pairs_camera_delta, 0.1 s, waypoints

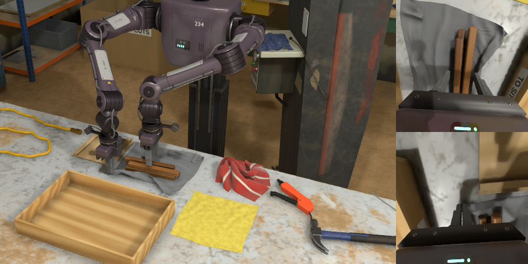R -324 138 1824, -3 85 53, 37 -48 80, 2. L -170 95 1822, -3 85 52, -28 49 -82, 58. Base. Camera 1114, 3 -85 -53

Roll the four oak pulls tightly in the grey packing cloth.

R: position x=+0 y=+0 z=+0 rotation rx=+0.0 ry=-0.2 rz=+0.1 grip=+2 | L: position x=-1 y=+31 z=+18 rotation rx=-0.1 ry=-0.2 rz=-0.1 grip=+1 | base forward=+1 left=+0 turn_left=+0.0
